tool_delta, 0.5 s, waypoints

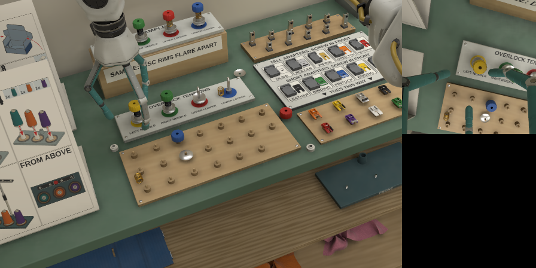R -207 665 756, 0 100 -1, 100 0 9, 86, tips 0 -47 200, 42 24 200, -45 26 200. Base. Camera 732, -6 70 71, 100 9 0

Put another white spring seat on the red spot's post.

R488478516500501550454t500525500i479488500m521488500 B500500500
